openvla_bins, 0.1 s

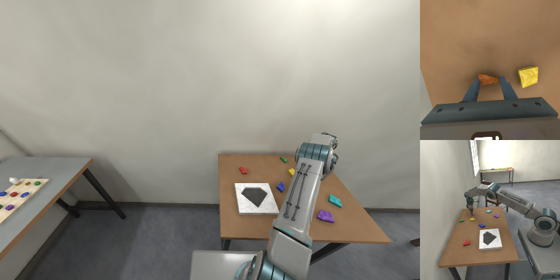R 603 179 861, 0 79 61, -100 6 -7, 45. Base. Camera 1519, 0 -79 -61

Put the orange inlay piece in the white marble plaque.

126 120 121 128 128 128 94 128 128 128
